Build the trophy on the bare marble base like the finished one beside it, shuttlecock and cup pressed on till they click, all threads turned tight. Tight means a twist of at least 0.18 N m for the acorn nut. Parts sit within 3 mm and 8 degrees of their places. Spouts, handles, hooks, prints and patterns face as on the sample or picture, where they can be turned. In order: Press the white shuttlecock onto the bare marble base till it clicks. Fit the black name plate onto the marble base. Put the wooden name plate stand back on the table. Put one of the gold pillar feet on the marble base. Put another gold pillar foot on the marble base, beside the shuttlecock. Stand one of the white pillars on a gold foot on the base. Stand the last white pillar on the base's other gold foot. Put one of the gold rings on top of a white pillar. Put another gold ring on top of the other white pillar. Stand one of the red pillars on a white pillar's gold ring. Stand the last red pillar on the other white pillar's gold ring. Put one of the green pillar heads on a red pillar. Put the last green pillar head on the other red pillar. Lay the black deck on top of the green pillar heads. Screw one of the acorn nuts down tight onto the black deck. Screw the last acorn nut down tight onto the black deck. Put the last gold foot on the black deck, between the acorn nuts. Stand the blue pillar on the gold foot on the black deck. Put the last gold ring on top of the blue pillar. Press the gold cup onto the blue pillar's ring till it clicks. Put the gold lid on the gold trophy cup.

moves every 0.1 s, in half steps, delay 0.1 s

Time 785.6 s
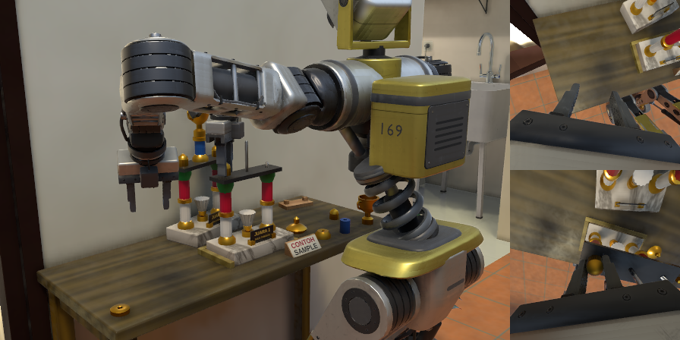C514 R482579573500600500541500591026e542535612 L447583518490591541597500523053e470511429

R501504502500600500500
R501504502500600500500e499508498
R500504500500602500500
R500504500500602500500e501496502
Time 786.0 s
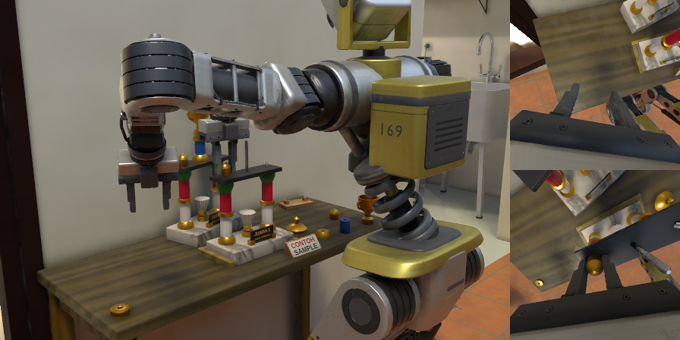C514 R482580573500600500592500540026e542538611 L447583518490591541597500523053e470511429

R501504502500602500500e499486503
R501504502500600500500
R501504502500598500500
R501504502500590500513
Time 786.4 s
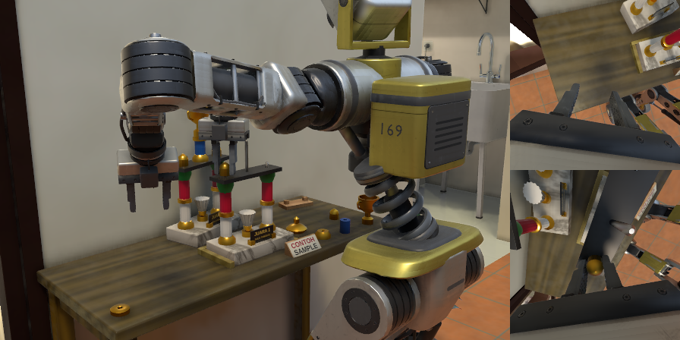C514 R482580573500600500595500468026e542536611 L447583518490591541597500523053e470511429

R501504502500560500500
R500504500500528500500
hold
hold
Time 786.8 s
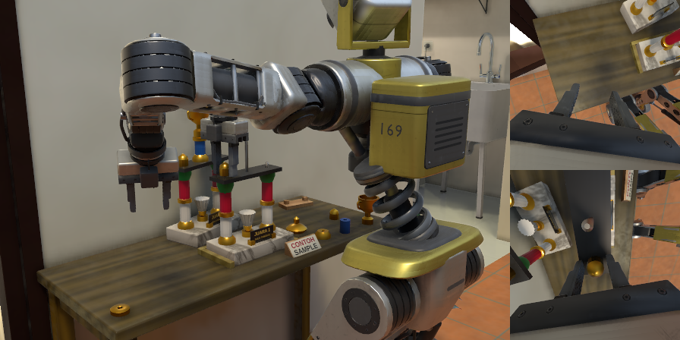C514 R482580573500600500577500436039e542539611 L447583518490591541597500523053e470511429

hold
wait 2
R500500500500454500500e499488503
R500500500500408500500
R500498500500390500500
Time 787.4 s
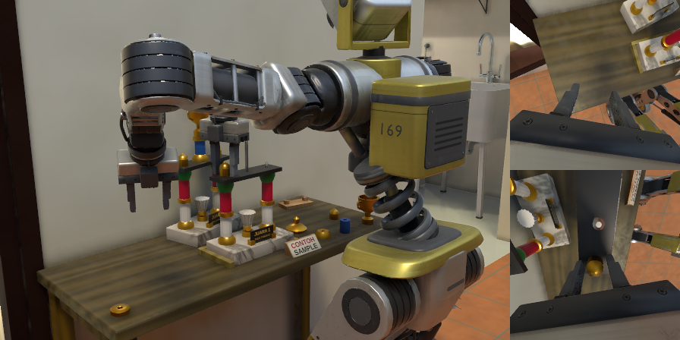C514 R482580573500600500589500455039e542538611 L447583518490591541597500523053e470511429

R500498500500390500500
R500500500500388500500
R500500500500388500500e503486505
R500500500500388500500
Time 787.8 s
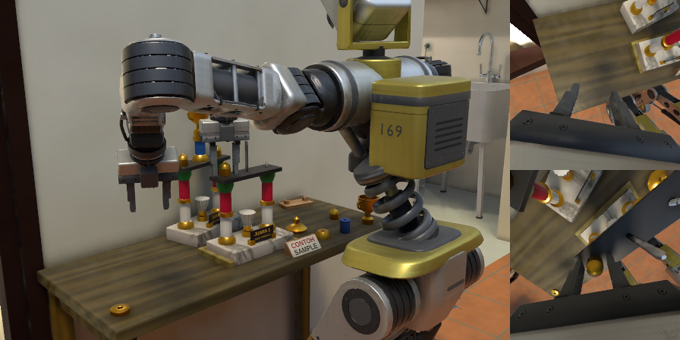C514 R482580573500600500597500524039e542536612 L447583518490591541597500523053e470511429

R500498500500388500500
R500500500499388498500
R500500500500388500500
R500500500500388500500
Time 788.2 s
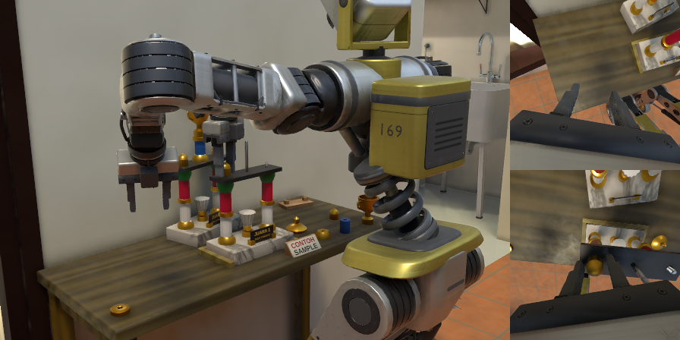C514 R482580573500600500539500592039e542534612 L447583518490591541597500523053e470511429

R500500500500388500500e502486503
R500500500500390500500
R498500501500390500500
R500500500500388500500
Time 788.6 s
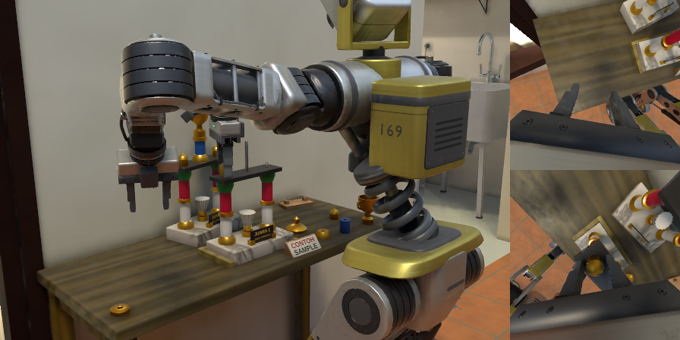C514 R482580573500600500459500591039e542532612 L447583518490591541597500523053e470511429

R500498500500388500500
R500498500500388500500
R500500500500388500500e501490502
R500500500500388500500
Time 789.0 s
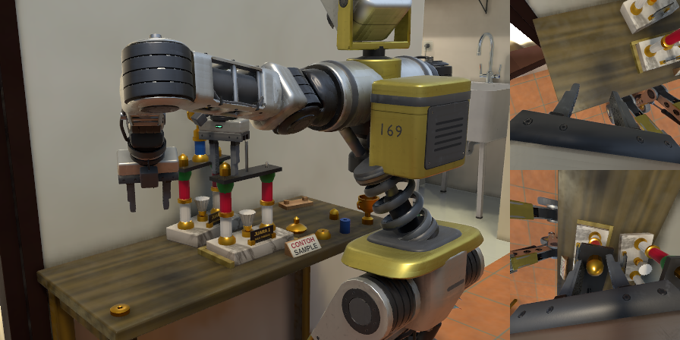C514 R482580573500600500405500532039e542532612 L447583518490591541597500523053e470511429

R500500500500388500500
R500500500500388500500
R500500500500388500500
R500500500500388500500e500494500
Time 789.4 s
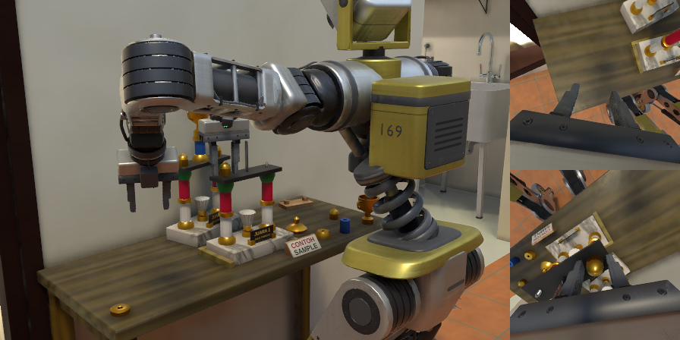C514 R482580573500600500412500452039e542530612 L447583518490591541597500523053e470511429

R500500500500388500500
R500500500500388500500
R500500500500390500500
R500500500500392500500
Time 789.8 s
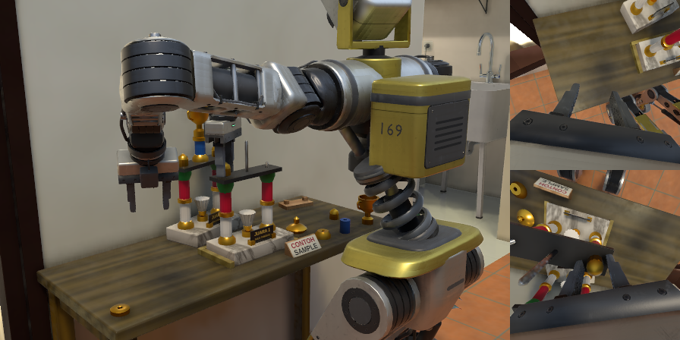C514 R482580573500600500476500403039e542530612 L447583518490591541597500523053e470511429

R500500500500400500461e501490502
R500500500500436500500
R498498501500472500500
hold
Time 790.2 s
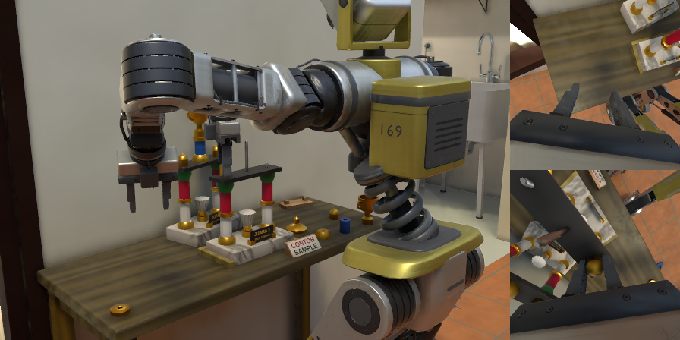C514 R482580573500600500533500406026e542528612 L447583518490591541597500523053e470511429

hold
hold
hold
R500498500500546500500
R500498500500592500500
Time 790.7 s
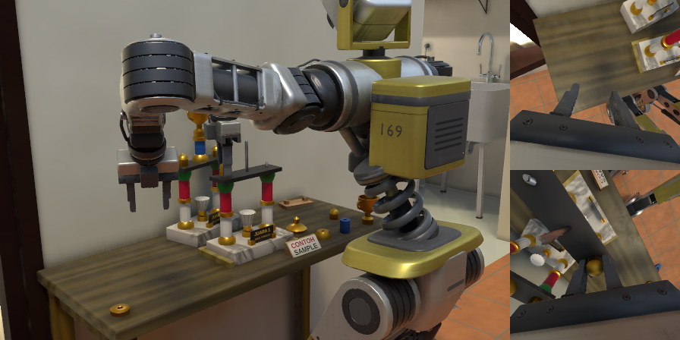C514 R482580573500600500532500405026e542529612 L447583518490591541597500523053e470511429

R500498500500610500500
R498498501501610502500
R498498501501612502500e500500500
R498498501500612500500
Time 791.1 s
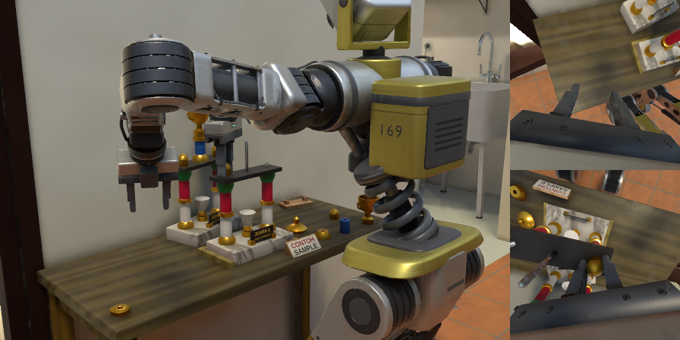C514 R482580573500600500454500411026e542530612 L447583518490591541597500523053e470511429

R500498500500612500500
R500498500501612502500e501498502
R500498500501612502500
R500498500500612500500
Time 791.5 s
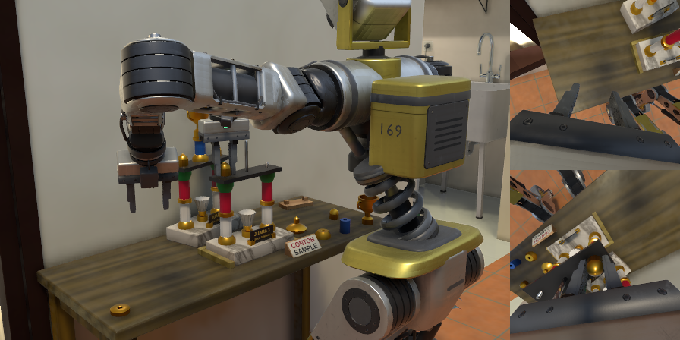C514 R482580573500600500404500473026e542530612 L447583518490591541597500523053e470511429

R500498500500612500500
R500498500502612499500
R500498500502612499500e499500498
R500498500500612500500
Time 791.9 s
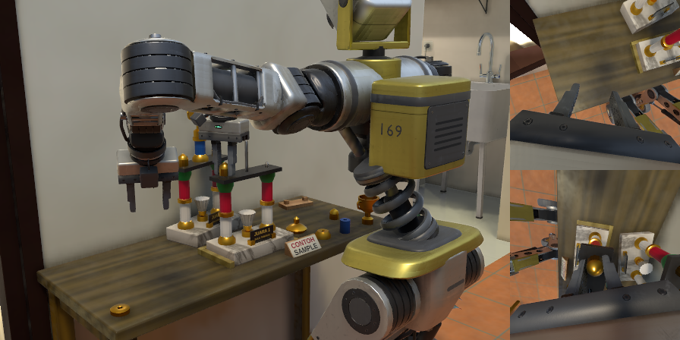C514 R482580573500600500415500553026e542532612 L447583518490591541597500523053e470511429

R500498500500612500500
R500498500502612499500
R500498500502612499500e499500498
R500498500500612500500
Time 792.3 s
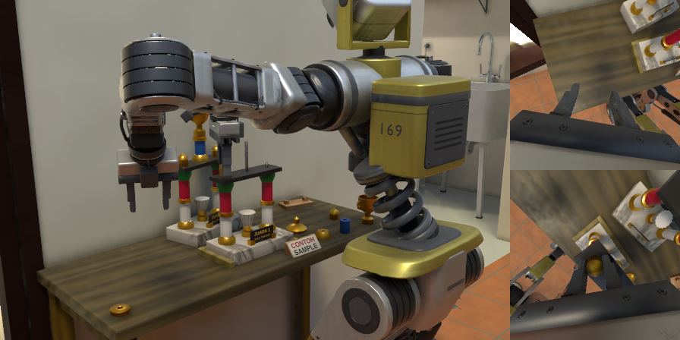C514 R482580573500600500471500596026e542533612 L447583518490591541597500523053e470511429

R500498500500612500500
R500498500502612499500
R500498500500612500500e500500500
R500498500500612500500
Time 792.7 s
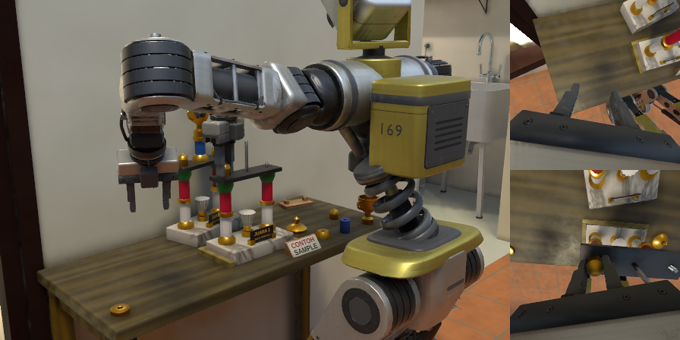C514 R482580573500600500559500581026e542534612 L447583518490591541597500523053e470511429

R500498500500612500500
R500498500500612500500
R500498500500612500500
R500498500500612500500e499506498
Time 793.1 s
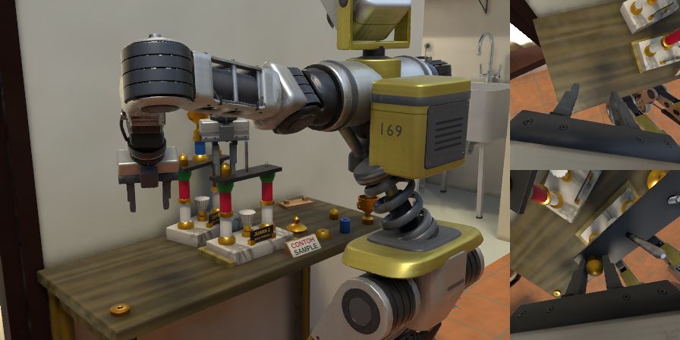C514 R482580573500600500599500512026e542535612 L447583518490591541597500523053e470511429

R500498500500608500500
R500498500500598500513
R500498500500564500500
R500498500500530500500
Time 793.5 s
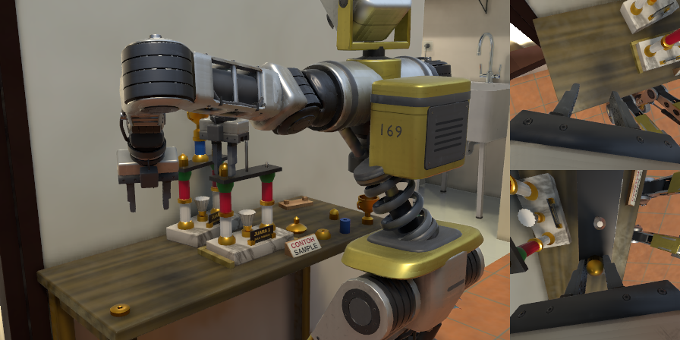C514 R482580573500600500581500442039e542537611 L447583518490591541597500523053e470511429

hold
hold
hold
hold
R500502500500454500500
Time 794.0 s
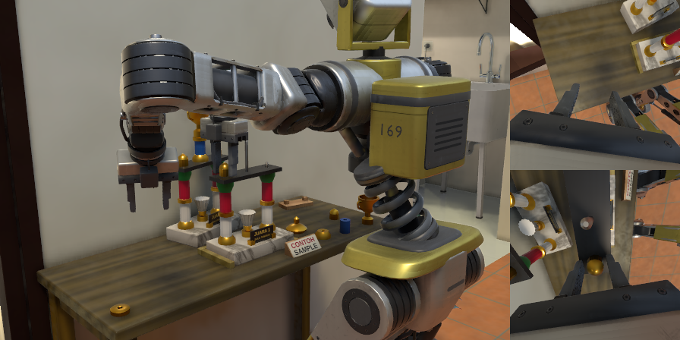C514 R482580573500600500577500436039e542538611 L447583518490591541597500523053e470511429

R500500500500408500500e499484503
R500500500500390500500
R500500500500390500500
R500500500499388498500
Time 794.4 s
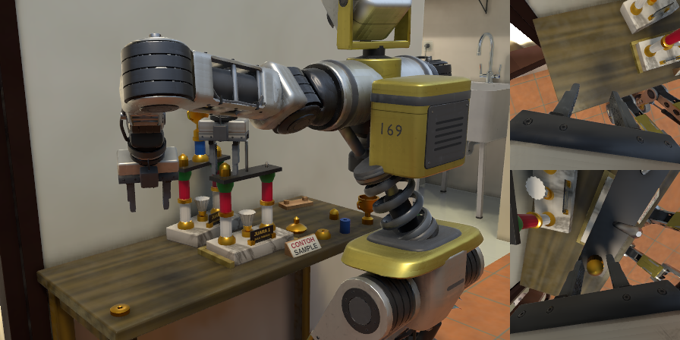C514 R482580573500600500600500494039e542536611 L447583518490591541597500523053e470511429

R500498500499388498500
R500500500500388500500
R500500500500388500500e502488503
R500500500500388500500
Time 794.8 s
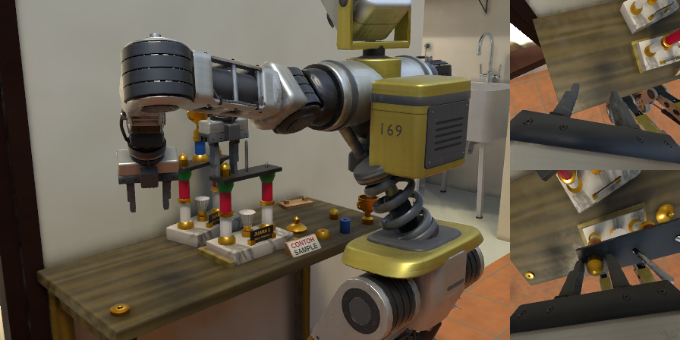C514 R482580573500600500572500569039e542535612 L447583518490591541597500523053e470511429

R500500500500388500500
R500500500500388500500
R500500500500388500500
R500500500500388500500e502488503
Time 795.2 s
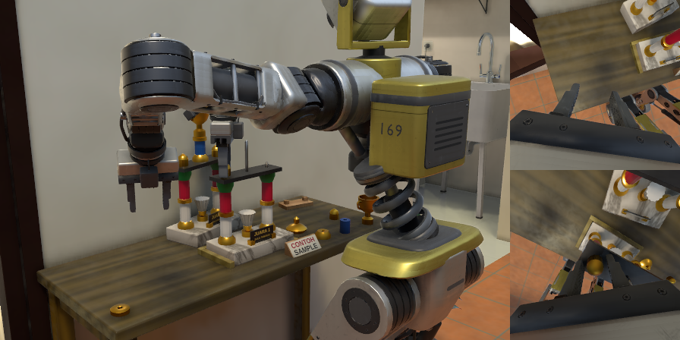C514 R482580573500600500498500600039e542533612 L447583518490591541597500523053e470511429

R500500500500390500500
R500500500500390500500
R500500500500388500500
R500500500500388500500
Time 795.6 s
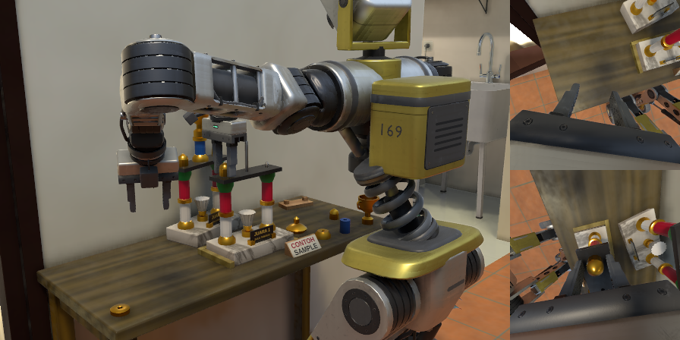C514 R482580573500600500426500567039e542532612 L447583518490591541597500523053e470511429

R500500500500388500500
R500500500500388500500e501488502
R500500500500388500500
R501500502500388500500
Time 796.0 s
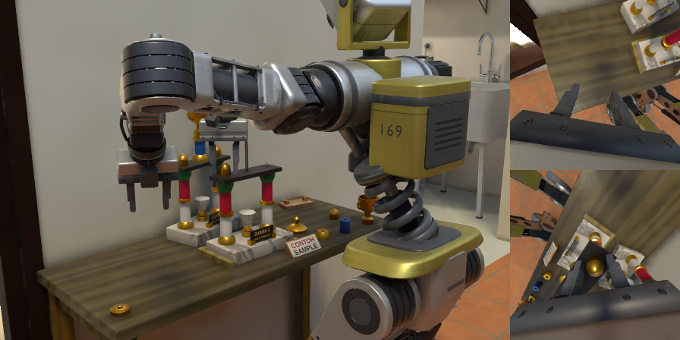C514 R482580573500600500400500501039e542531612 L447583518490591541597500523053e470511429

R500500500500388500500
R500500500500388500500
R500500500500388500500
R500500500500388500500e501490502
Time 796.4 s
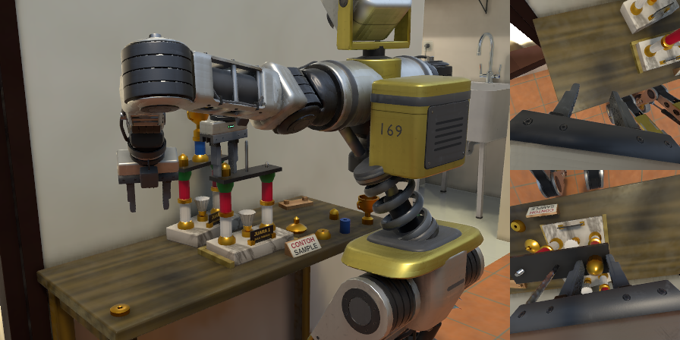C514 R482580573500600500439500421039e542530612 L447583518490591541597500523053e470511429

R500500500500390500500
R500498500500392500500
R500500500500402500461
R500500500500436500500
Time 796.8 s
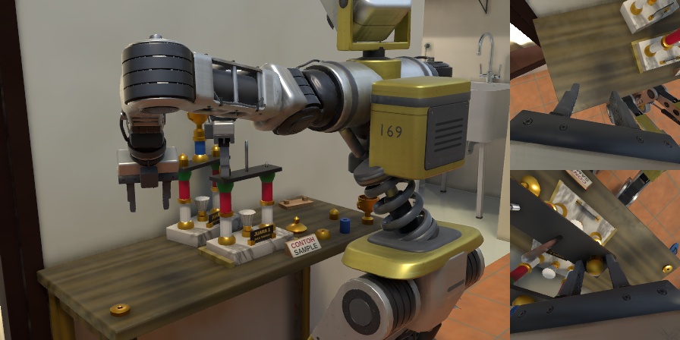C514 R482580573500600500514500401037e542529612 L447583518490591541597500523053e470511429

R500500500500470500500
hold
hold
R500500500500546500500
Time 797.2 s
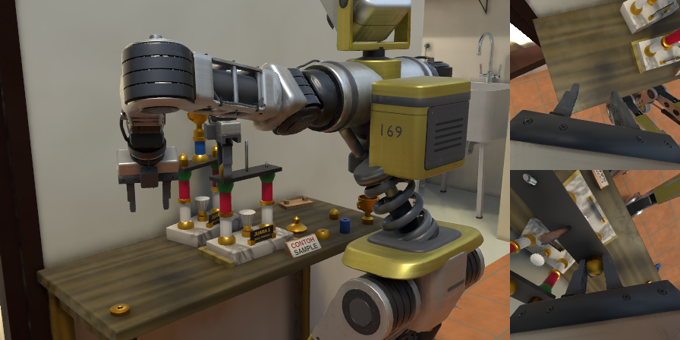C514 R482580573500600500535500406026e542529612 L447583518490591541597500523053e470511429

R500500500500592500500
R500500500500610500500e500498500
R500500500500612500500
R500500500500612500500
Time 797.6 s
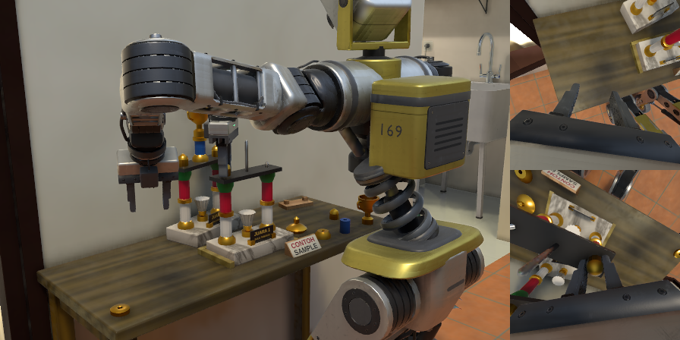C514 R482580573500600500473500404026e542529612 L447583518490591541597500523053e470511429

R500500500500612500500
R500500500500612500500e500500500
R500500500500612500500
R500500500500612500500
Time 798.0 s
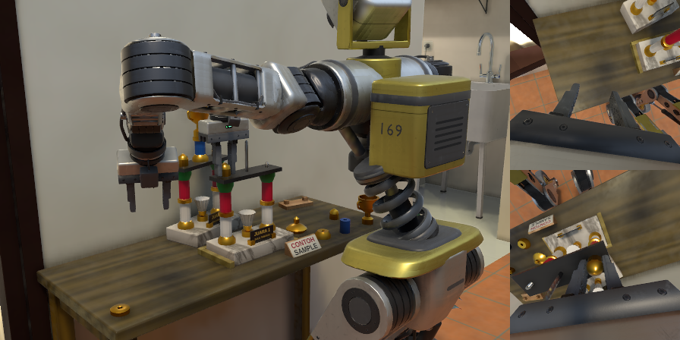C514 R482580573500600500416500445026e542530612 L447583518490591541597500523053e470511429

R500500500500612500500
R500500500500612500500
R500500500500612500500e500502500
R500500500500612500500
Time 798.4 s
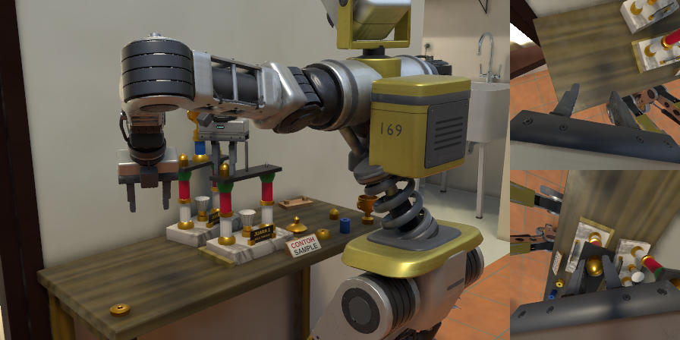C514 R482580573500600500406500534026e542531612 L447583518490591541597500523053e470511429

R500500500500612500500
R501500502502612499500e500500500
R500500500502612499500
R500500500500612500500
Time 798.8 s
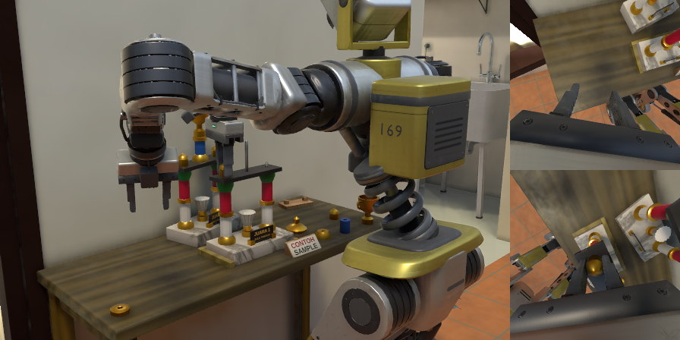C514 R482580573500600500461500592026e542532612 L447583518490591541597500523053e470511429

R500500500500612500500
R500500500500612500500
R500500500500612500500e499504498
R502500499500612500500
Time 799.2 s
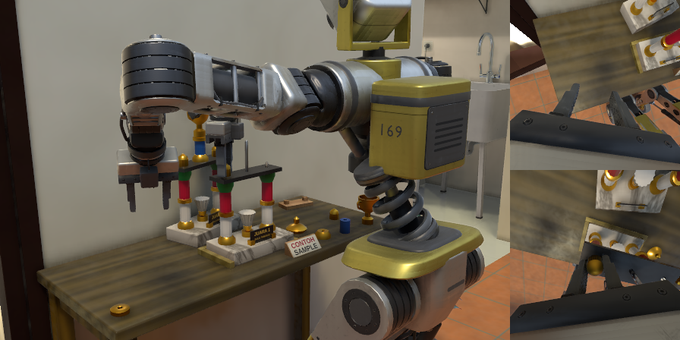C514 R482580573500600500541500591026e542534612 L447583518490591541597500523053e470511429

R502500499500612500500
R502500499500612500500
R500500500500610500500e499504498
R500500500500610500500
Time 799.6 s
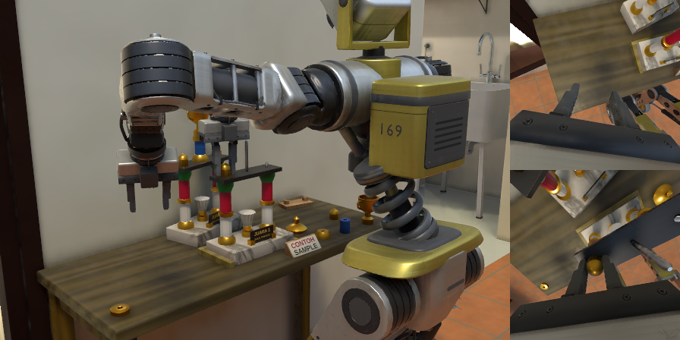C514 R482580573500600500595500532026e542535612 L447583518490591541597500523053e470511429

R500500500500612500500
R500500500500610500500
R500500500500600500513e499504498
R500500500500564500500
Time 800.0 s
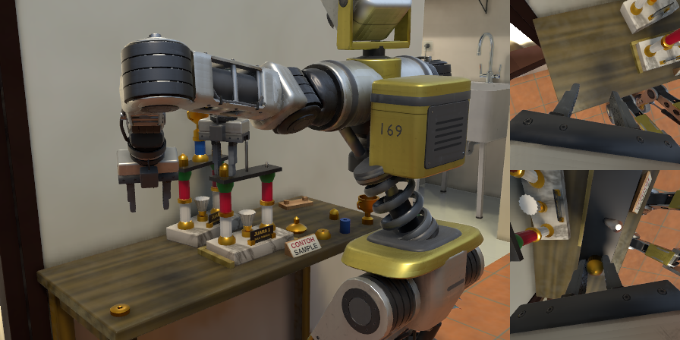C514 R482580573500600500589500454026e542537611 L447583518490591541597500523053e470511429

R500500500500528500500
R500500500500508500500
hold
hold
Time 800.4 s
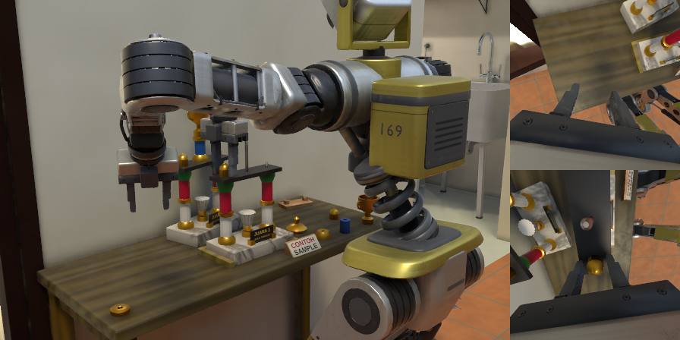C514 R482580573500600500577500436039e542537611 L447583518490591541597500523053e470511429

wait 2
R500500500500454500500
R500500500500410500500
R500500500500390500500
R500502500500388500500
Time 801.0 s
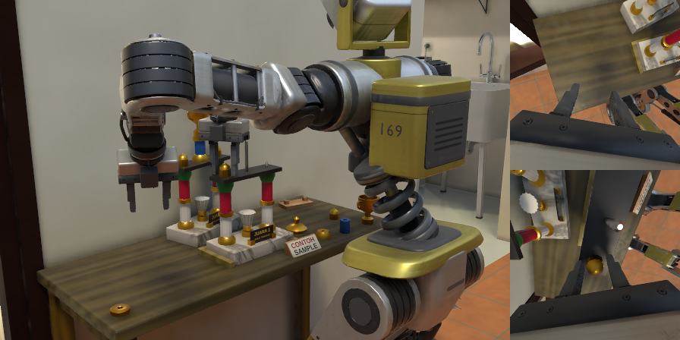C514 R482580573500600500596500473039e542537611 L447583518490591541597500523053e470511429

R500502500500388500500e499484503
R500500500500388500500
R500498500500388500500
R500500500500388500500
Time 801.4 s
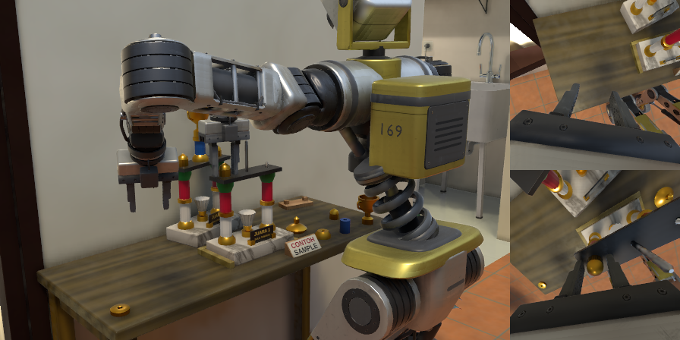C514 R482580573500600500585500553039e542534612 L447583518490591541597500523053e470511429

R500500500500388500500
R500500500500388500500
R500500500500390500500
R500500500502390499500e501488502
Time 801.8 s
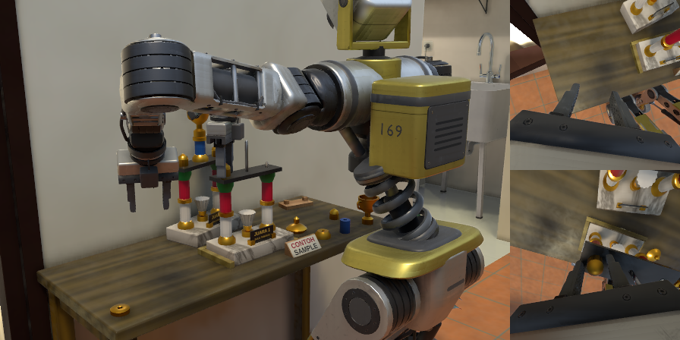C514 R482580573500600500519500598039e542534612 L447583518490591541597500523053e470511429

R501500502502388499500
R500500500500388500500
R500500500500388500500
R500500500500388500500
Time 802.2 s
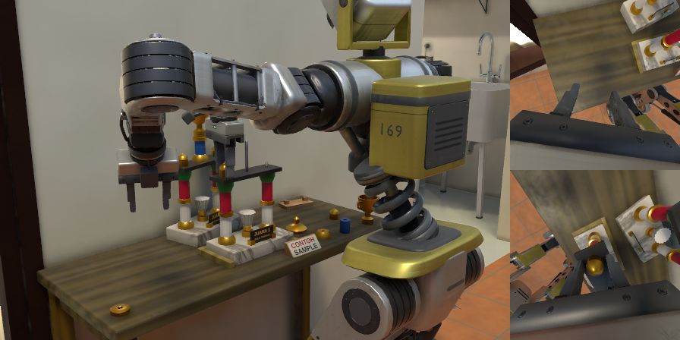C514 R482580573500600500441500581039e542532612 L447583518490591541597500523053e470511429

R500500500500388500500e501492502
R500500500500388500500
R500498500500388500500
R500500500500388500500
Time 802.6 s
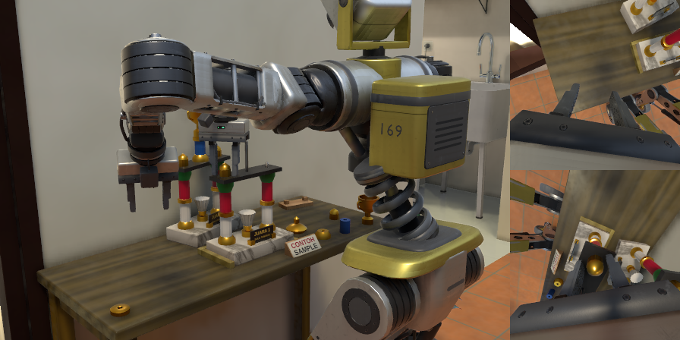C514 R482580573500600500402500522039e542531612 L447583518490591541597500523053e470511429

R500500500500388500500e501490502
R500500500500390500500
R500500500500390500500
R500500500500388500500
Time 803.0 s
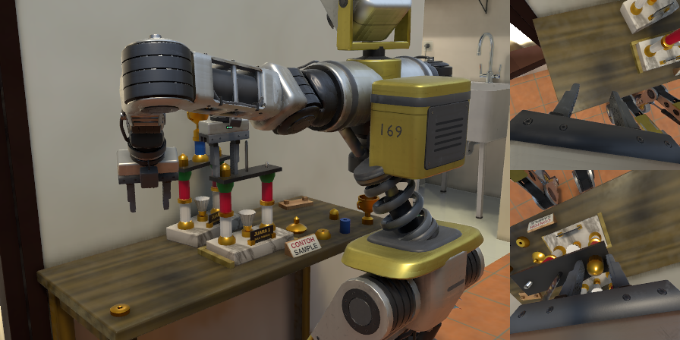C514 R482580573500600500424500435039e542530613 L447583518490591541597500523053e470511429

R500500500500388500500
R500500500500388500500
R500500500500392500500e500494500
R500500500500402500461
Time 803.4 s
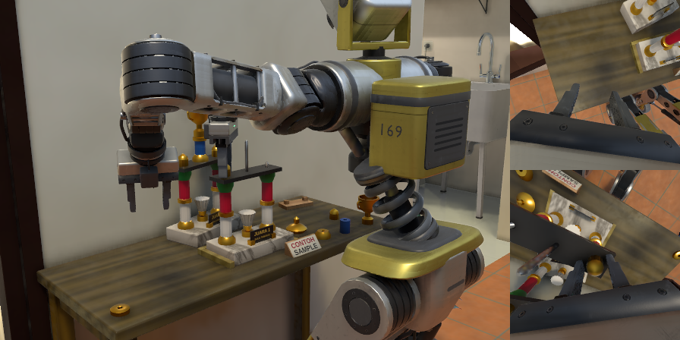C514 R482580573500600500495500400039e542530612 L447583518490591541597500523053e470511429

R498500501500434500500
R500500500500470500500
hold
hold
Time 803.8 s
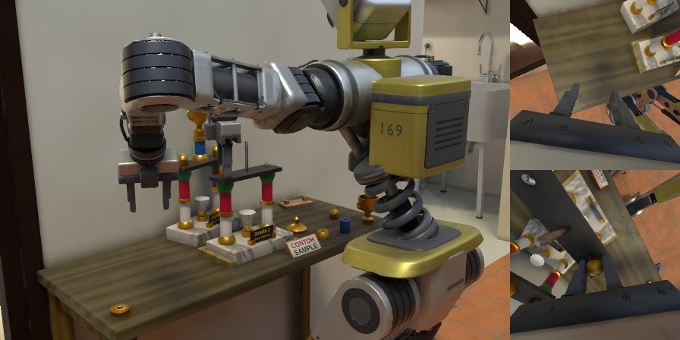C514 R482580573500600500535500406026e542529612 L447583518490591541597500523053e470511429

hold
hold
R500500500500546500500
R500500500500592500500e500500500
R500500500500610500500
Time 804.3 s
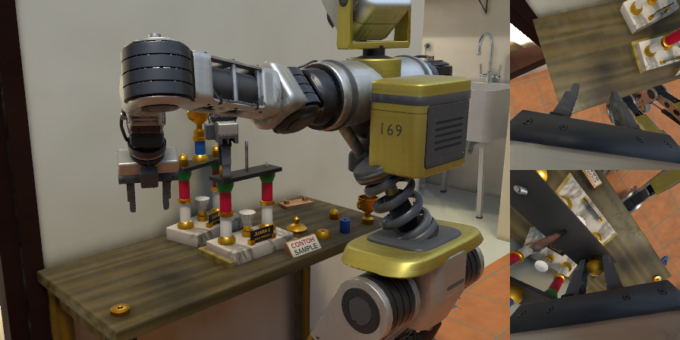C514 R482580573500600500513500401026e542529612 L447583518490591541597500523053e470511429

R500500500500610500500
R500500500500612500500e500500500
R500500500500612500500
R500500500500612500500
